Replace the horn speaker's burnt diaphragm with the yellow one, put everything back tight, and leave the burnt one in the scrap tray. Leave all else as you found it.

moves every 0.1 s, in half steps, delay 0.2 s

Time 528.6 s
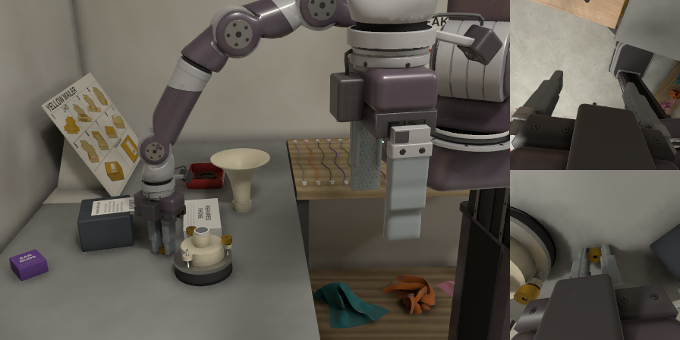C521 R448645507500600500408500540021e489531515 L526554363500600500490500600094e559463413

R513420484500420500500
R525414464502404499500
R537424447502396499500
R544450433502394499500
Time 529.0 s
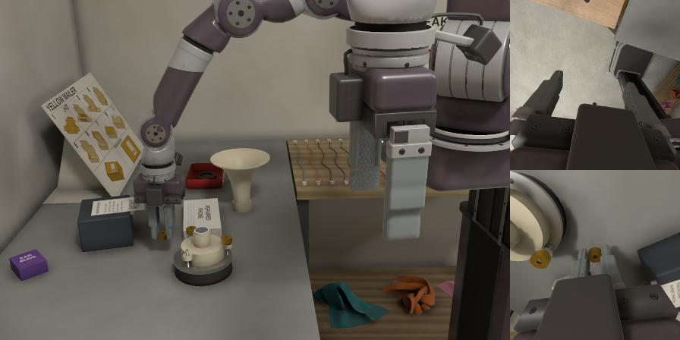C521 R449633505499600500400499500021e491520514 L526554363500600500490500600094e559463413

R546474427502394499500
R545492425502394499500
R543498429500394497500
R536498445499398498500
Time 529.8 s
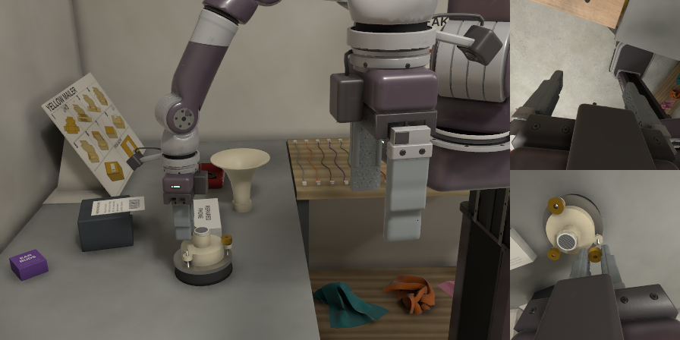C521 R465621479499600500501500400021e502507497 L526554363500600500490500600094e559463413

hold
hold
R501502502
R500506500
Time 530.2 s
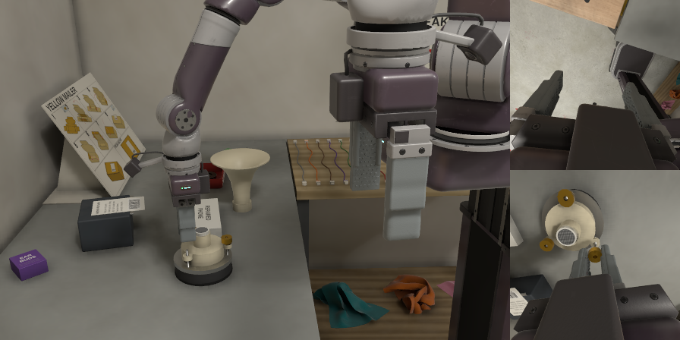C521 R465622478500600501522501403021e502507497 L526554363500600500490500600094e559463413

R498514501
R500520503
R500522503498500501500
R501522502
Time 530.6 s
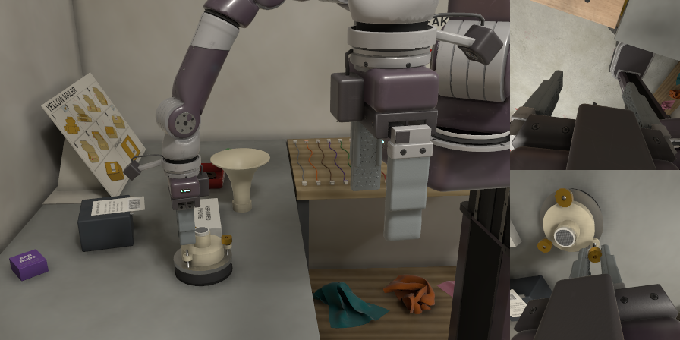C521 R465623478500600501522501402021e501509496 L526554363500600500490500600094e559463413

R503516500
R501510502500508500500
R503504503500550500500
R503500503497594500500
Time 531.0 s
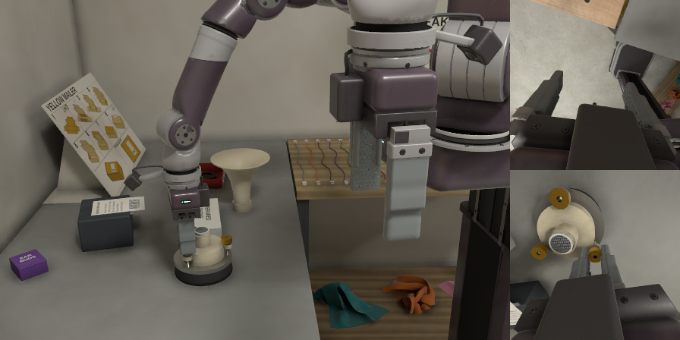C521 R465628478500600500522500402021e500513496 L526554363500600500490500600094e559463413

R503500503497612500500
R503500503499616498500
R503500503499616498500
R503500503499616498500
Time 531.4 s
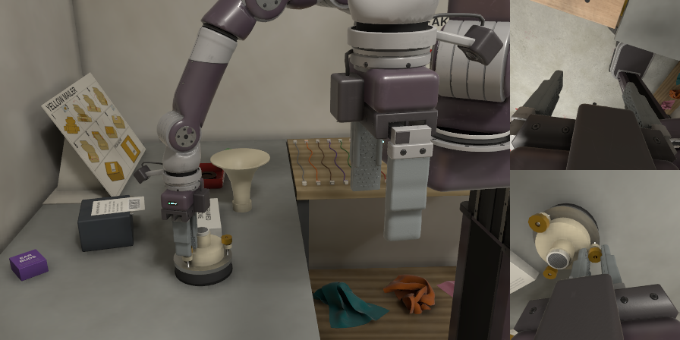C521 R465629478499600500464500407021e500513496 L526554363500600500490500600094e559463413

R503500503499616498500
R503500503499616498500
R503500503499616498500
R503500503499616498500
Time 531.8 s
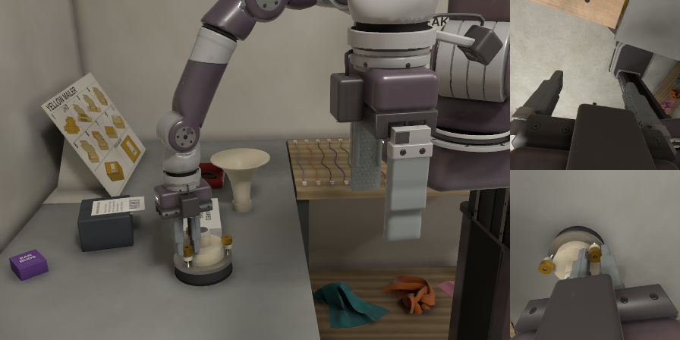C521 R465629478500600500405500470021e500513496 L526554363500600500490500600094e559463413

R503500503499616498500
R503500503500616500500
R503500503500616500500
R503500503497616500500
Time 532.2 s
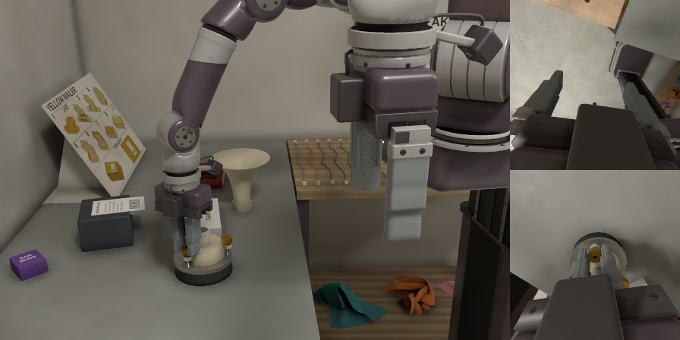C521 R465629478500600500411500546021e500514496 L526554363500600500490500600094e559463413

R503500503497616500500
R503500503499616498500
R503500503499616498500
R501500504498616501500
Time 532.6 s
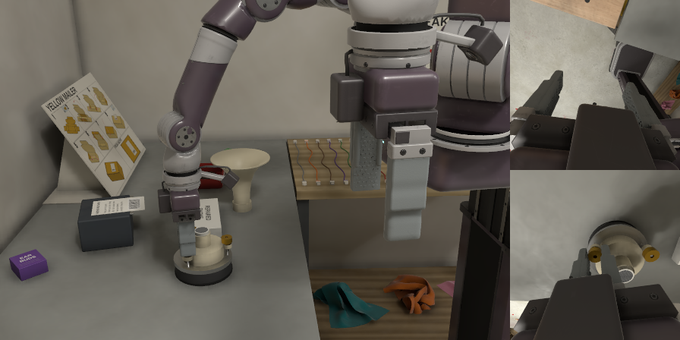C521 R465629478500600500479500598021e500513496 L526554363500600500490500600094e559463413

R501500504498616501504
R501500504497618500500
R501500504497616500500
R501500504499616498500
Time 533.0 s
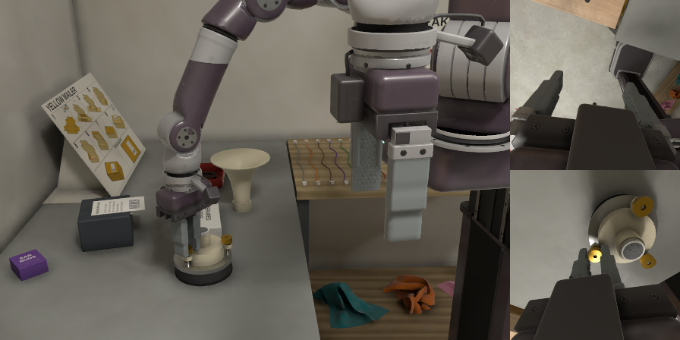C521 R465629478500600500571500570020e500513496 L526554363500600500490500600094e559463413

R504500505499616498500
R504500505500616500500
R504500505500616500500
R504500505499608498500
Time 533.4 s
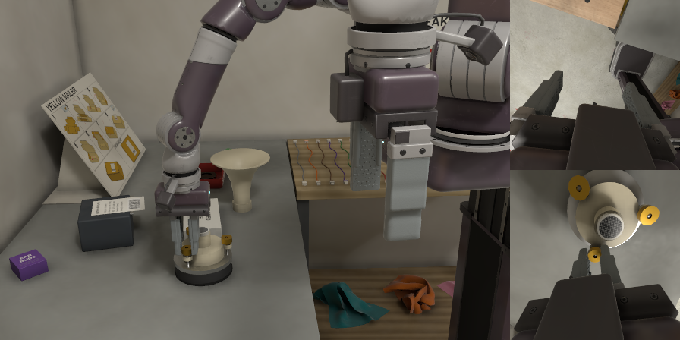C521 R465629478500600500600500499020e500514496 L526554363500600500490500600094e559463413

R504498505499568498500
hold
hold
hold
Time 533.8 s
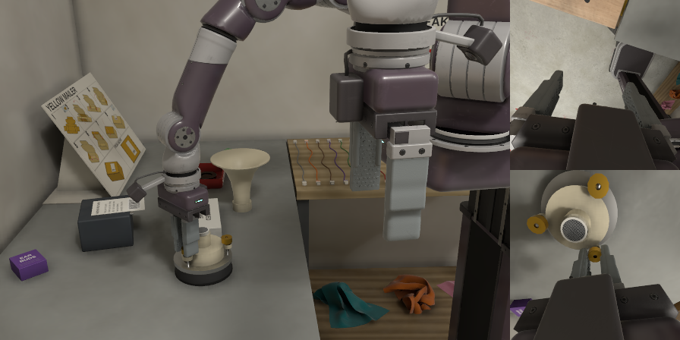C521 R465629478500600499566500425020e500514496 L526554363500600500490500600094e559463413

R503498503500500500500
hold
hold
hold
R503498503502448499510
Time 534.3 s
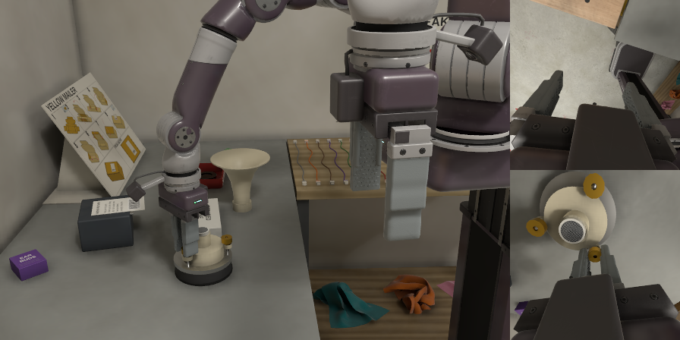C521 R465629478499600499564500423020e500514496 L526554363500600500490500600094e559463413

R505498503503398500508
R503498503501382502500
R501498502500382500500
R501498502500384500500
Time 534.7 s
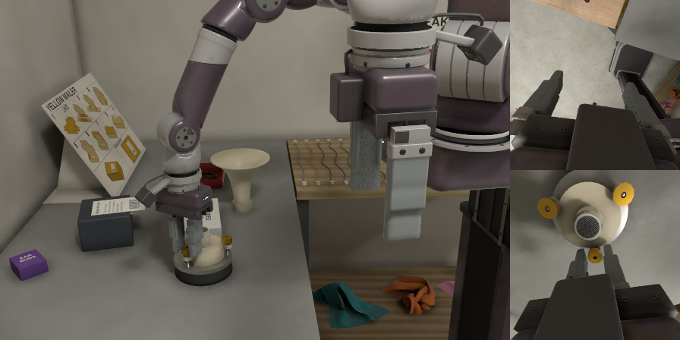C521 R465629478500600500588500453028e500514496 L526554363500600500490500600094e559463413

R501498502501384502500
R501498502501384502500
R503498503500384500500
R503498503500384500500
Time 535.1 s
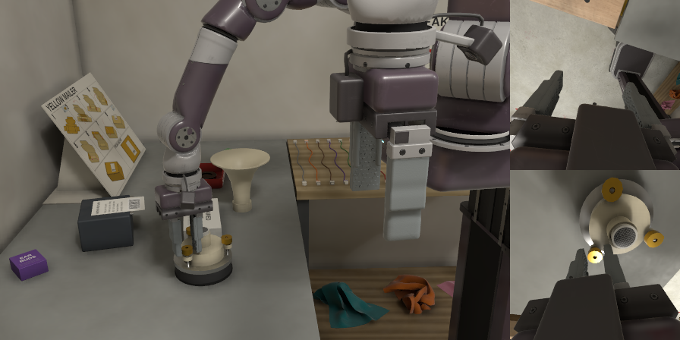C521 R465629478500600500587500549028e500514496 L526554363500600500490500600094e559463413

R501498502501384502500
R501498502501382502500
R501500502503382500500
R503500503503384500500
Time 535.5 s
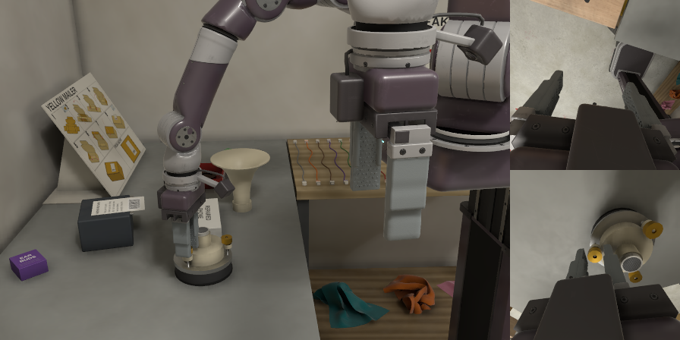C521 R465629478499600500527500596028e500513496 L526554363500600500490500600094e559463413

R501498502500384500500
R501496502500384500500
R503498503501384502500
R503498503501384502500
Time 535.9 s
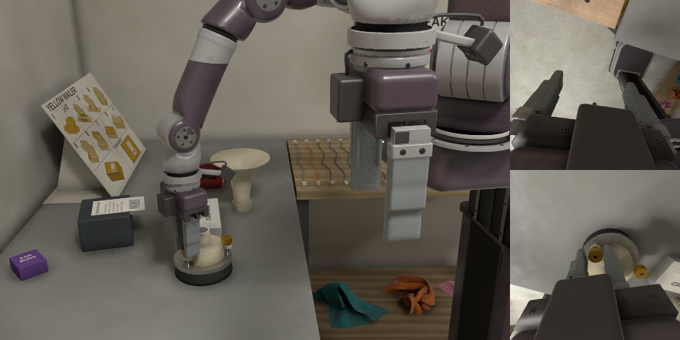C521 R465629478500600500441500581028e500514496 L526554363500600500490500600094e559463413

R501498502501384502500
R501498502501382502500
R501500502501382502500
R501498502501384502500
